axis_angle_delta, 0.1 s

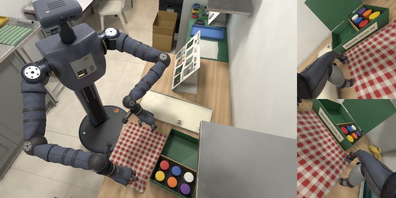R 652 -165 67, 3 -8 -100, 77 64 -2, 60, tips 15 9 124, 24 84 125, 6 84 125, -10 40 66, -21 39 59. L 515 103 64, 0 0 -100, -89 -46 0, 60, tips 15 -9 124, 24 -84 125, 7 -84 125, -10 -40 66, -22 -39 59. Base. Camera 874 -206 1002, -44 40 -81, 67 74 0

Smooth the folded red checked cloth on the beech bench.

right position: -0.5 0.0 -0.2; rotation: 0.29 0.14 -0.95 8.4; gripper: 6.0; thumb: 0.0 0.0 0.0; index: 0.0 0.0 0.0; middle: 0.0 0.0 0.0; ring: 0.0 0.0 0.0; little: 0.1 0.0 0.0
left position: -0.1 -0.3 -0.1; rotation: -0.66 0.43 -0.61 0.5; gripper: 6.0; thumb: 0.0 0.0 0.0; index: 0.0 0.0 0.0; middle: 0.0 0.0 0.0; ring: 0.0 0.0 0.0; little: 0.0 0.0 0.0
base: 0.0 0.0 0.0
